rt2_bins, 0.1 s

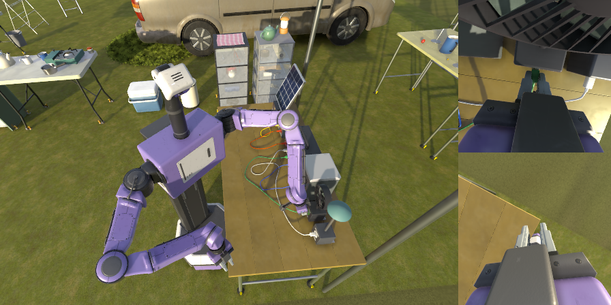R 452 -173 116, 37 -2 -93, -7 -100 -1, 24. L 549 294 55, 24 27 -93, 74 -67 -1, 15. Base. Camera 677 -330 1154, -48 45 -75, 72 69 -4

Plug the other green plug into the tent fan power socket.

0 128 128 128 128 128 128 190 128 128 128 128 128 128 254 128 128 128
